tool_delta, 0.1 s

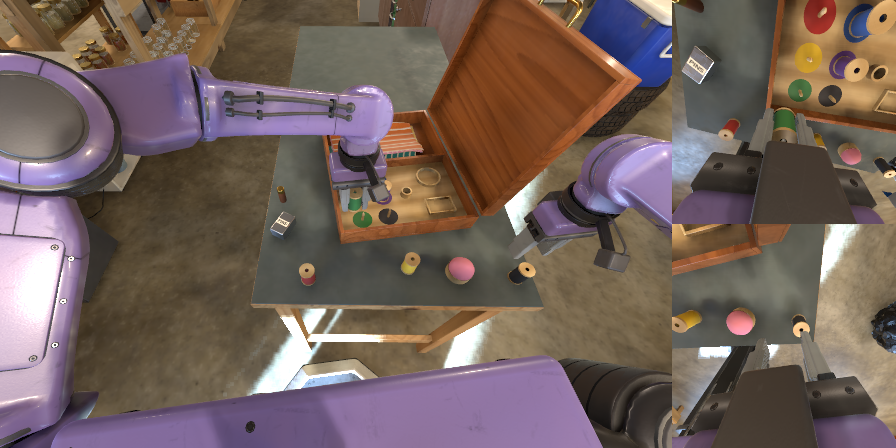R 364 462 242, -1 100 0, 99 1 13, 46. L 38 464 350, 0 100 -1, 99 0 13, 30. Base. Camera 583, 0 84 54, 100 0 0

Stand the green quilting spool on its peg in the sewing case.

R484531535499499500500 L513527530499501500495 B500500500
